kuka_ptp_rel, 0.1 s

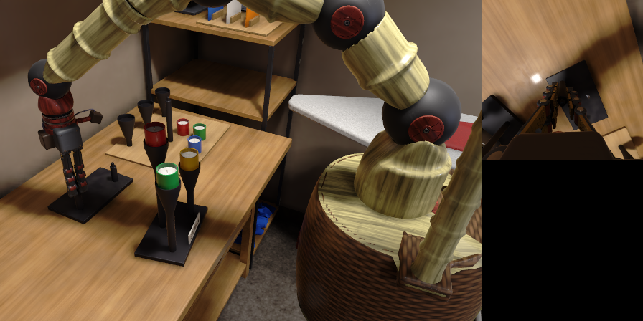R joints -8 45 23 62 0 50 -54, 757 108 95, 0 1 -100, 88 -47 0, 16. Torso joints 258. Base. Camera 141 703 728, 25 -78 -57, -94 -34 5

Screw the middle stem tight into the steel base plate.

PTP_REL {A1 0.01, A2 0.04, A3 -0.02, A4 -0.04, A5 0.00, A6 0.05, A7 11.87}
GRIP(7.6)
